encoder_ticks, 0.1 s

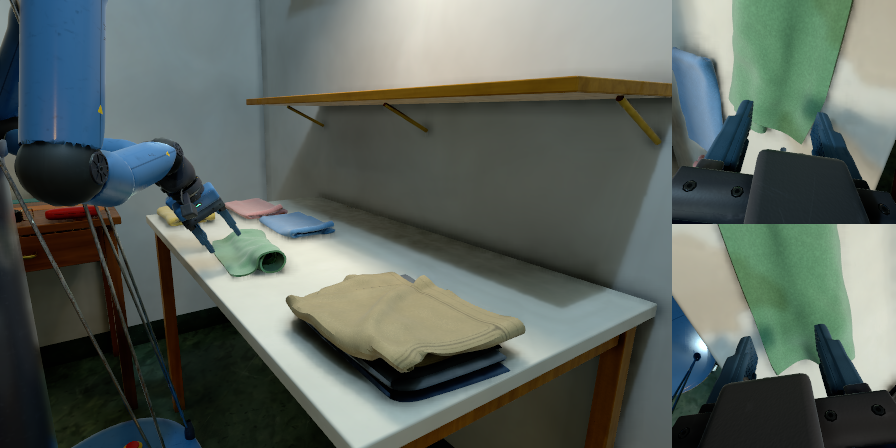R joints -57 -23 117 -24 -73 -21, 309 -21 75, 52 8 -85, 85 -18 50, 58. L joints -24 -35 120 -11 -49 -72, 335 137 70, 59 -11 -80, -78 14 -60, 59. Torso joints 746. Base. Camera 16 -956 350, 52 82 -25, 84 -54 0
1396,1783,3379,1773,1216,1813,58,1775,1646,3417,1923,1489,1231,59,746,0,0,2048

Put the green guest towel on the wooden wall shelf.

1414,1806,3398,1796,1154,1776,62,1802,1677,3456,1969,1370,1174,62,746,0,0,2048
